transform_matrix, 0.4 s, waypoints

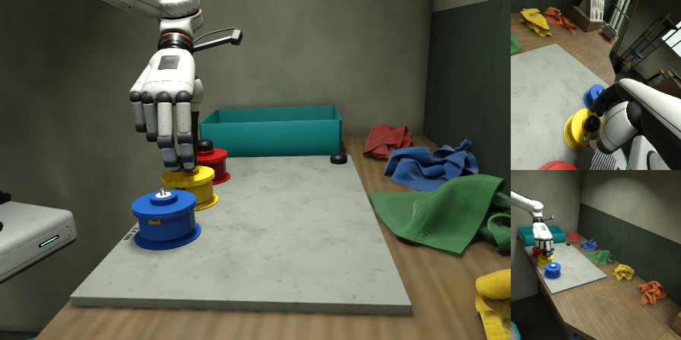R 492 192 905, -1 0 -100, 33 -94 0, 50, tips 22 30 177, 34 102 178, 9 102 178, -14 57 93, -31 57 83. Base. Camera 898 -397 1095, -40 87 -30, 92 40 -5
matrix: 0.944 0.330 -0.005 0.492 0.330 -0.944 -0.003 0.192 -0.006 0.001 -1.000 0.905; gripper: 0.050; thumb: 0.022 0.030 0.177; index: 0.034 0.102 0.178; middle: 0.009 0.102 0.178; ring: -0.014 0.057 0.093; little: -0.031 0.057 0.083
base: 0.000 0.000 0.000

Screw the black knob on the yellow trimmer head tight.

matrix: 0.410 0.912 0.003 0.492 0.912 -0.410 0.000 0.193 0.001 0.003 -1.000 0.906; gripper: 0.046; thumb: 0.022 0.034 0.177; index: 0.034 0.098 0.178; middle: 0.009 0.100 0.178; ring: -0.014 0.057 0.094; little: -0.030 0.055 0.084
